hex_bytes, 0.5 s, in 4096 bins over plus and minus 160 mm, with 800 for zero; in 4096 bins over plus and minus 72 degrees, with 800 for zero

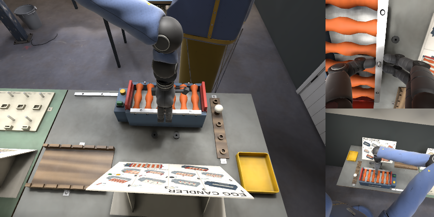R -1 635 407, 0 100 1, -5 1 -100, 16, tips 0 -21 159, 15 18 160, -15 18 160. Base. Camera 1570, -2 83 56, 100 2 0

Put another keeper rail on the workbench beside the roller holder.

7FD7FB6BC800800800FFF8008957C380077A7D38007747CC800800800
